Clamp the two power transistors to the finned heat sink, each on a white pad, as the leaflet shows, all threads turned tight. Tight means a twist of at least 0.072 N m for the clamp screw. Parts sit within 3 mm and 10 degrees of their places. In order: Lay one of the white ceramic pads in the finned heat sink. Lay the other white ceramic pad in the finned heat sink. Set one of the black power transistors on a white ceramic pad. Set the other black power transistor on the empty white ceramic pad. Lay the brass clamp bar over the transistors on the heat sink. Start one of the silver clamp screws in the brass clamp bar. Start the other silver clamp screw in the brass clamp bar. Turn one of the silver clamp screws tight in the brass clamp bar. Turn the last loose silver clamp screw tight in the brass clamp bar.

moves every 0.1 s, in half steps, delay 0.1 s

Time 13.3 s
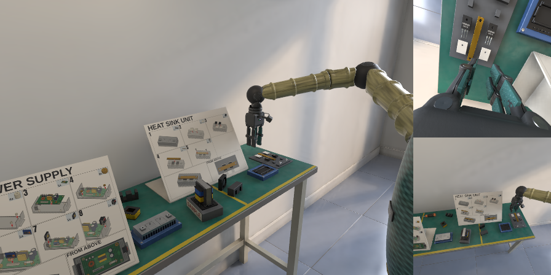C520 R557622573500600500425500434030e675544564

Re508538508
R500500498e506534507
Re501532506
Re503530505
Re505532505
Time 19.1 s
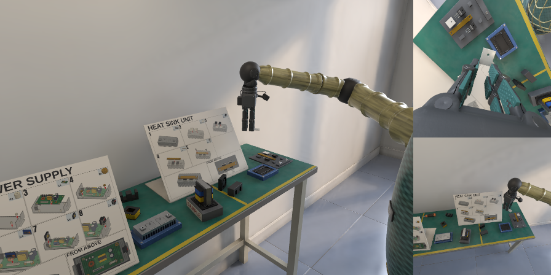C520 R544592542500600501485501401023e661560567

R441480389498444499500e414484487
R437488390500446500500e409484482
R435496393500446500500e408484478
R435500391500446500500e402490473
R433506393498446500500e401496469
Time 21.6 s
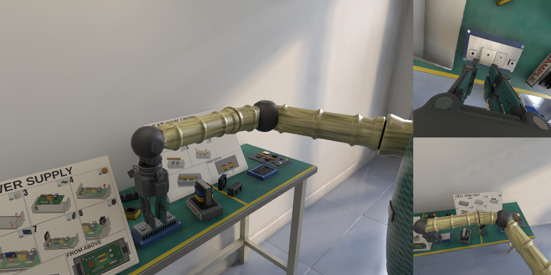C520 R463623421500600500576500565023e554569500

R500504500500498500500
R500502500
hold
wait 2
R502502500
R501504498
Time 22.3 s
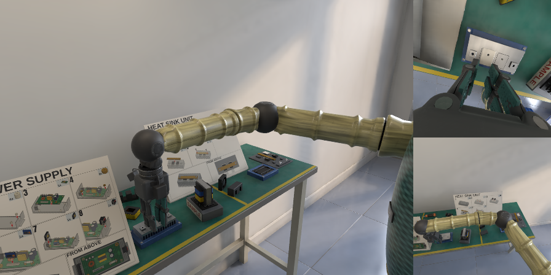C520 R463625421500600500575500567023e554570500

R503506495
R503506495
R501506498
R500506500
R500506500
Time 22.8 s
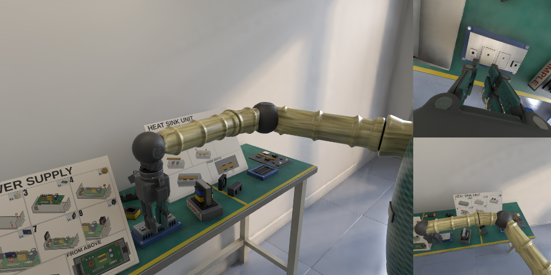C520 R464626420500600500575500567023e554571500

R502506500
R502504500
R500504500
hold
R500504500
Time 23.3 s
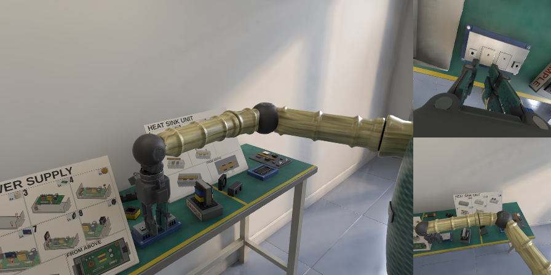C520 R464628420500600500575500567023e554571500

hold
R500504500
R500500500
hold
hold
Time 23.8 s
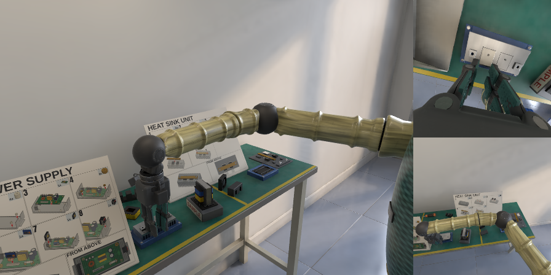C520 R464628420500600500574500567023e554572500

hold
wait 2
R501498498500498500510
R501498498500498500505
hold
hold
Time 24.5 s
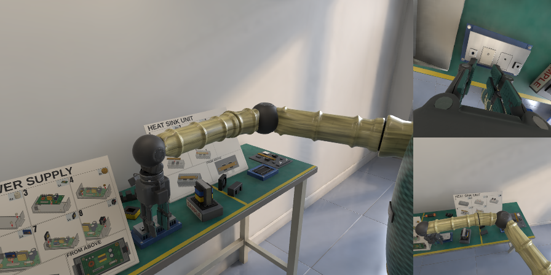C520 R464628420500600500574500567032e554571500

hold
R500500500
hold
R500498500
R500492500
R500486500
R500480500
R500474500
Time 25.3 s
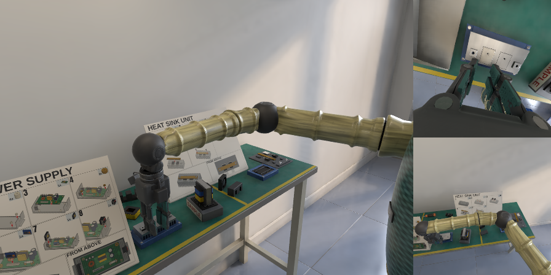C520 R464627420500600500574500567028e554570500

R511462510500506500515e507482511
R527448524502518500500e520476530
R544440544503536497500e530464544
R560440559505558497500e539460556
R572446570507572496500e550464568
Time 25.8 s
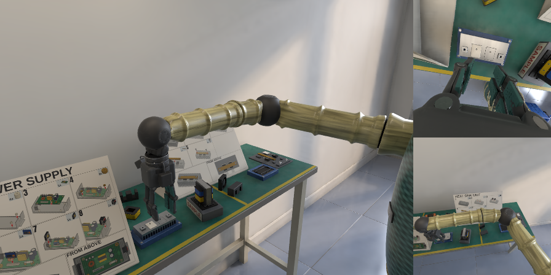C520 R469615426501600501583498556043e558564505

R575450576509578494500e554464567
R576456580509578494500e558466566
R576462580511578495500e562466565
R577468584514578497500e566468564
R574474588514578498500e570472563
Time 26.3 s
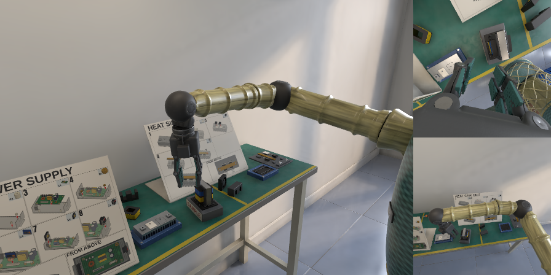C520 R489602446507600507599494488043e573554524

R573484591514578498500e571478560
R571490593514576498500e575482559
R572496595516576500500e576482555
R570498596517578502500e577482551
R568502596519578501500e576492549
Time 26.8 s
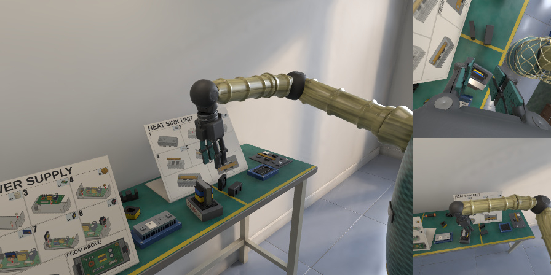C520 R511598473514598513561502421043e598547543

R564506597519576503500e578496546
R565510599522576505500e581494543
R565512599522576505500e580496539
R565512599522576507500e582500537
R562516598524574506500e579504534
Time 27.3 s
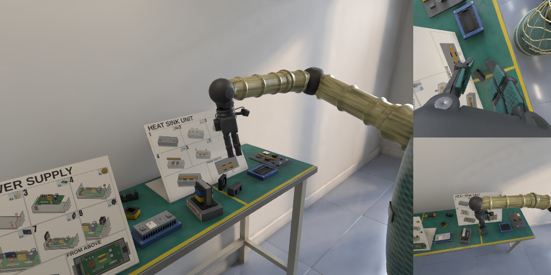C520 R526600497520596518501518402043e615546553

R560516598525574508500e576510530
R560518598525574508500e577510528
R560520598527572510500e576508524
R560520598530572511500e571516521
R560518598530572511500e571518519
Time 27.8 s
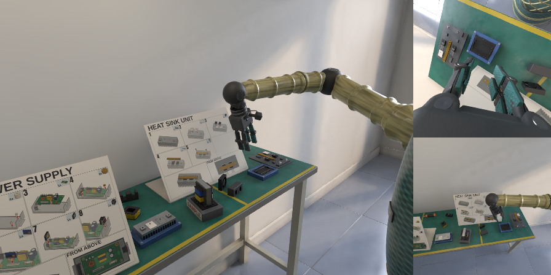C520 R545605527528593524432537437043e641550562

R560520596530570513500
R558520597530570513500e568496509
R557518595530566513500e564496506
R557516595533566514500e563486503
R557518595533566516500e557474498
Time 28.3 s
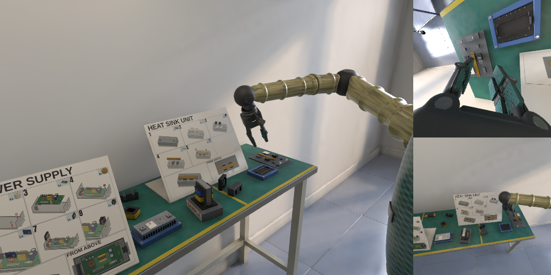C520 R559610551534590528407536496043e656551565

R557520595536566518500e552462493
R557528595537568517500e543454489
R550536582533562516500e531464490
R534542559529550515500
R519542534523536511500
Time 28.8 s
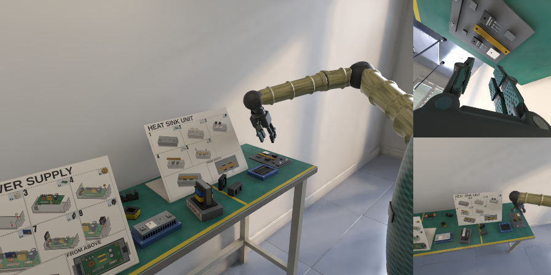C520 R575618576540586533421513560043e670542563

R508532515514522507500
R500518502507510504500
R500508498504504501500
R500502498502502501500
R498500499
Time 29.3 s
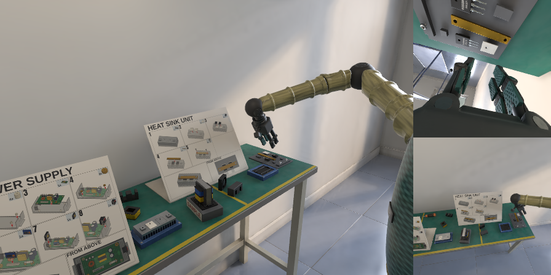C520 R578625581541584536435500576043e670544564

R500498498500500500500
R500498498
hold
R500502498
R500510498
